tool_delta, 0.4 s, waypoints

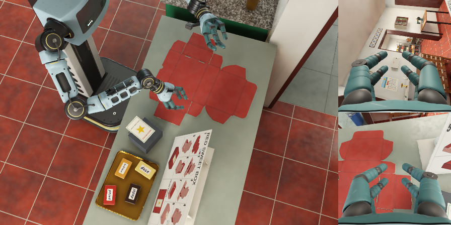R 47 1534 621, 66 73 -17, -34 9 -94, 30, tips 19 -23 131, 19 23 131, -19 23 131, -19 -23 131. L 185 1194 724, 34 -19 -92, -3 98 -21, 29, tips 19 23 131, 19 -23 131, -19 -23 131, -19 23 131. Base. Camera 1685, 0 94 35, 100 0 0

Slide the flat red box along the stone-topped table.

R473530596488485499499t500500500i500500500m500500500r500500500 L438539478493474466501t500500500i500500500m500500500r500500500 B500500500
